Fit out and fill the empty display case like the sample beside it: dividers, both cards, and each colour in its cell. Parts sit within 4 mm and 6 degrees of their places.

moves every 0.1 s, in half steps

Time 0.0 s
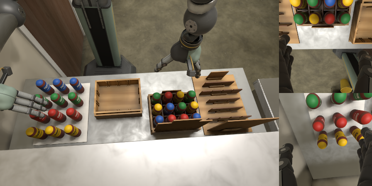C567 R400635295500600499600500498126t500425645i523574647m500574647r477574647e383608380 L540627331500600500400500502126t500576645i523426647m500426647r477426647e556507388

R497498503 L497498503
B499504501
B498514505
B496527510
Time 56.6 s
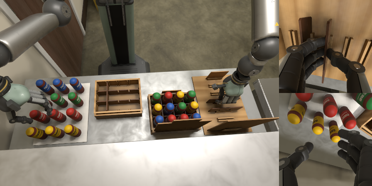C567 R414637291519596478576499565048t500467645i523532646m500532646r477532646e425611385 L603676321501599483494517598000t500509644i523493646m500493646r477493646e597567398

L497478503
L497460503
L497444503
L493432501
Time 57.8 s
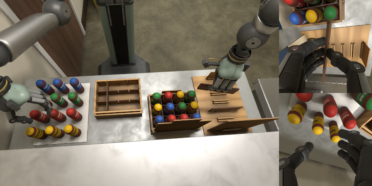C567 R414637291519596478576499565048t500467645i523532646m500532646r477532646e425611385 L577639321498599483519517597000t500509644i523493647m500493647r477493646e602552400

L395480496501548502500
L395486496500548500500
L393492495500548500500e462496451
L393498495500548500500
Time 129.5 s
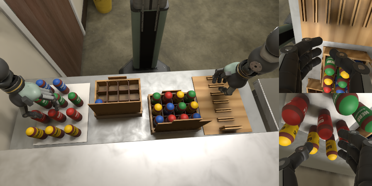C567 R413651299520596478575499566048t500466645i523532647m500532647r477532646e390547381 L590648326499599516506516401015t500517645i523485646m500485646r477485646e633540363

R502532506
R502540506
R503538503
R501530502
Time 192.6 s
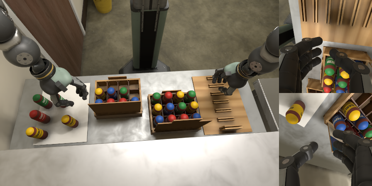C567 R448635307525596484566495575029t500476645i523523647m500523647r477522647e391549379 L590648326499599516506516401015t500517645i523485646m500485646r477485646e634541363

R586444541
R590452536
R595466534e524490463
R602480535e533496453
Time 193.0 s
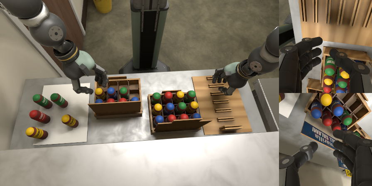C567 R468626315525596484566495575029t500476645i523523647m500523647r477522647e394547375 L590648326499599516506516401015t500517645i523485646m500485646r477485646e634541363

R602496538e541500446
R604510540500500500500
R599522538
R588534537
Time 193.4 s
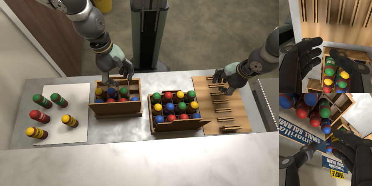C567 R489629323525596484566495575029t500476645i523523647m500523647r477523647e403548363 L590648326499599516506516401015t500517645i523485646m500485646r477485646e634541363

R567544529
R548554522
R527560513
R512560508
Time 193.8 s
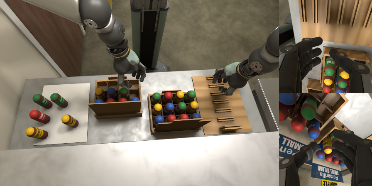C567 R499641326525596485566495575029t500476645i523523647m500523647r477523647e411556357 L590648326499599516506516401015t500517645i523485646m500485646r477485646e634541363

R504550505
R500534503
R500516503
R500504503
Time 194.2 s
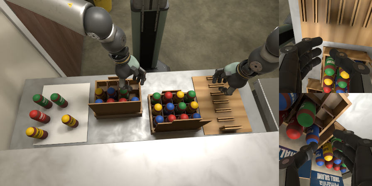C567 R499648327525596484566495575029t500476645i523523647m500523647r477523647e412560357 L590648326499599516506516401015t500517645i523485646m500485646r477485646e634541363

hold
hold
hold
R480496496t500498500i500501500m500502500r500502500
R460494490t500495500i500505500m500505500r500505500
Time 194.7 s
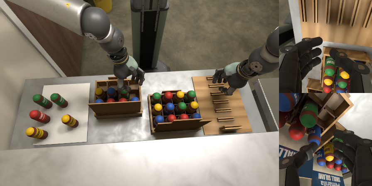C567 R496648326525596484566495575031t500475645i523523647m500524647r477523647e411560358 L590648326499599516506516401015t500517645i523485646m500485646r477485646e634541363

R440496483t500492500i500508500m500508500r500509500e465484527
R426500479t500492500i500508500m500508500e461484534
R411500474m500505500e455482542
R404502472
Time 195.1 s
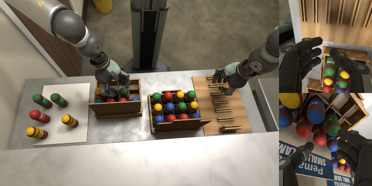C567 R479648320525596484566495575046t500467645i523531647m500531647r477531647e402556366 L590648326499599516506516401015t500517645i523485646m500485646r477485646e634541363

R401502472
R402504476
R408502474
R414502469
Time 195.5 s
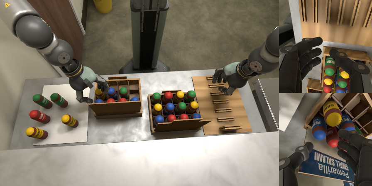C567 R459649314525595484566495575048t500466645i523532647m500532647r477532647e394554376 L590648326499599516506516401015t500517645i523485646m500485646r477485646e634541363

R414502456
R413502446
R415500442
R423500445500500500500
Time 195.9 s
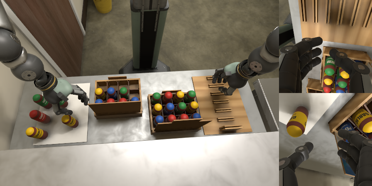C567 R440649301526595485566495575048t500466645i523532647m500532647r477532647e393554377 L590648326499599516506516401015t500517645i523485646m500485646r477485646e634541363

R437500454e516494476
R450500464
R465500475
R477504486
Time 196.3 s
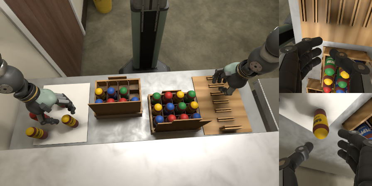C567 R429650293526595485566494575048t500466645i523532647m500532647r477532647e395553373 L590648326499599516506516401015t500517645i523485646m500485646r477485646e634541363

R489502494
hold
hold
R503498503
R503500503
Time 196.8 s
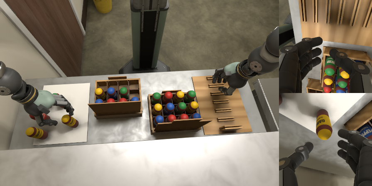C567 R428651293526595485566495575048t500466645i523532647m500532647r477532647e396553372 L590648326499599516506516401015t500517645i523485646m500485646r477485646e634541363

R503516503
R503532503
R501538502
R501538502
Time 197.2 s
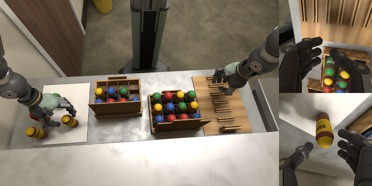C567 R429657293526595485566494575048t500466645i523532647m500532647r477532647e397556371 L590648326499599516506516401015t500517645i523485646m500485646r477485646e634541363

R503532503
R501526504
R503512503
hold
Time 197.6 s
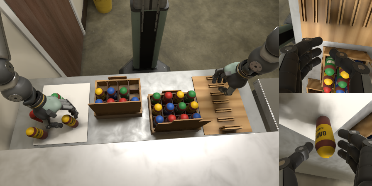C567 R429663293526595485566495575048t500466645i523532647m500532647r477532647e399559370 L590648326499599516506516401015t500517645i523485646m500485646r477485646e634541363

hold
hold
R500498503t500502500i500498500m500498500r500498500
R500500503t500505500i500494500m500495500r500495500
Rr500495500
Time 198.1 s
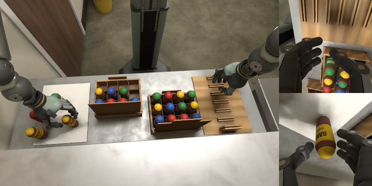C567 R429663293525595485566495575043t500469645i523529647m500529647r477529647e399559370 L590648326499599516506516401015t500517645i523485646m500485646r477485646e634541363

Rt500505500i500494500m500495500r500494500
Rt500505500i500495500m500495500r500495500
Rt500501500i500499500m500499500r500499500
Rt500506498i500497499m500497499r500498499
Rt500512496i500495498m500494498r500495498
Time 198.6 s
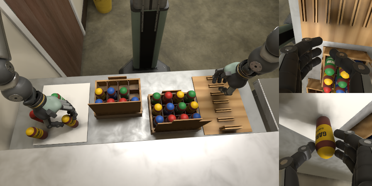C567 R429663293525595484566495575037t500472645i523524647m500527647r477525647e399559370 L590648326499599516506516401015t500517645i523485646m500485646r477485646e634541363

Rt500516495i500493498m500491498r500493498
Rt500513496m500490497
Rt500512497i500495499m500486497r500495499
R503494503m500484496
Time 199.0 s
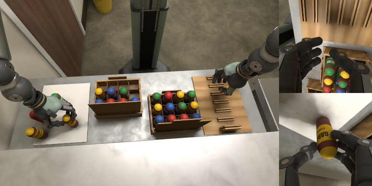C567 R429663293526595485566495575034t500477644i523518645m500529647r477519645e399559370 L590648326499599516506516401015t500517645i523485646m500485646r477485646e634541363

R507478505t500509498i500498500m500486497
R512460508t500508498i500499500m500489498r500499500
R523446517t500506498i500501500m500490498r500500501
R535438528t500505499m500491499r500501501
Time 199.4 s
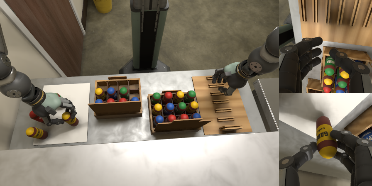C567 R431656294525595484566495575035t500476644i523518645m500529647r477519645e396556372 L590648326499599516506516401015t500517645i523485646m500485646r477485646e634541363

R548432537t500504499i500502500m500492498r500501500
R559428544t500503499i500502501r500501500
R565426547t500502499r500502500
R569426549
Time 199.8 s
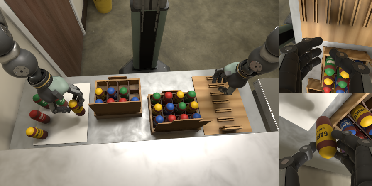C567 R443641303525595484566495575036t500475644i523520646m500528647r477520646e392551378 L590648326499599516506516401015t500517645i523485646m500485646r477485646e634541363

R573432548m500491498r500501500e499478498
R576436548t500506499i500499500m500491498r500499500e504476489
R581442544t500508498i500498499m500490498r500498500
R586448541t500509498
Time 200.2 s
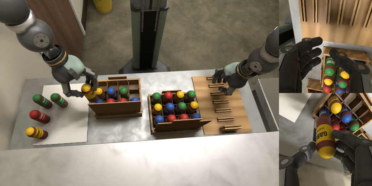C567 R459628313525595484566495575035t500474645i523520646m500527647r477520646e391546378 L590648326499599516506516401015t500517645i523485646m500485646r477485646e634541363

R591464535t500508498
R597478529501500502500t500507499m500491498
R599496528t500505499m500492498
R599512528t500504499i500501500r500501500
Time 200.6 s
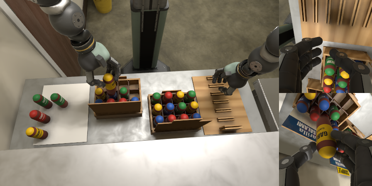C567 R479623320524596484566495575035t500475645i523519645m500528647r477519646e399546368 L590648326499599516506516401015t500517645i523485646m500485646r477485646e634541363

R590530530t500504499m500493498
R573542526t500503500i500501501e550520454
R555556521i500501501m500493499r500502501
R539564517t500503499r500501500
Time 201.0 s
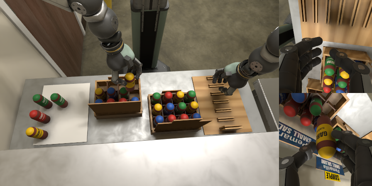C567 R496632325524596485566495575036t500474645i523520646m500527647r477520646e409551358 L590648326499599516506516401015t500517645i523485646m500485646r477485646e634540363

R522566513m500494499r500501500
R511560506t500503499i500501500r500501500
R504548505t500502499m500495499
R500530503
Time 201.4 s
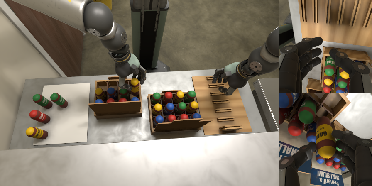C567 R499646326524596485566495575036t500473645i523521646m500527647r477521646e413559356 L590648326499599516506516401015t500517645i523485646m500485646r477485646e634540363

R498514504t500503499m500493498
Rt500505499i500499500r500499500
R500498503t500507498m500492498
Ri500498499
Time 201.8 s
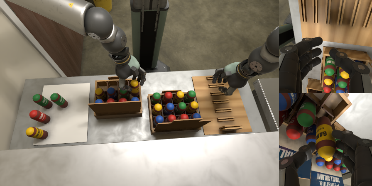C567 R499648326524596485566495575036t500473645i523520646m500526647r477521646e413560357 L590648326499599516506516401015t500517645i523485646m500485646r477485646e634540363

R500500503
R498508501i500499500
R497518503t500506499
R497530503
